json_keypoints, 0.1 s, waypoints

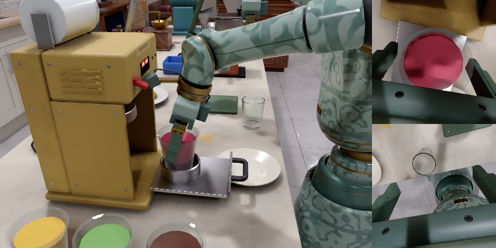R 407 64 255, 0 0 -100, 0 -100 0, 110. L 558 420 111, 30 -1 -95, 0 -100 1, 104. Camera 433 1000 455, 15 -88 -45, -99 -16 -2
{"right": {"points": [406.9, 64.5, 375.3, 406.7, 129.4, 255.3, 406.8, -0.6, 255.4]}, "left": {"points": [522.3, 421.3, 225.5, 557.7, 357.8, 111.7, 558.2, 481.7, 110.2]}}

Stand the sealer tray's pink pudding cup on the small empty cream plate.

{"right": {"points": [406.7, 64.7, 375.1, 406.5, 129.7, 255.1, 406.7, -0.3, 255.2]}, "left": {"points": [521.0, 420.6, 223.7, 558.7, 359.5, 110.1, 559.2, 480.4, 109.6]}}
